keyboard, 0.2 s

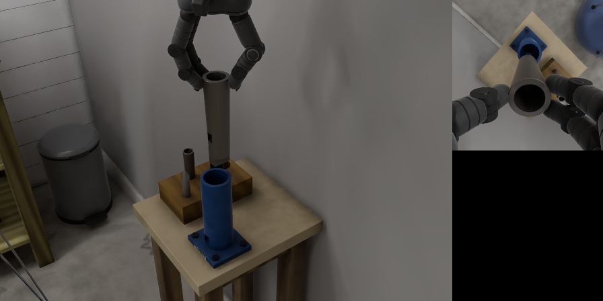R -25 354 734, -1 100 2, -96 -1 29, 34, tips 0 -29 176, 15 28 178, -15 27 178. Camera 1459, -2 56 83, 100 3 0

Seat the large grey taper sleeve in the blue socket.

> a5 f1 s10 e2 j1 x15
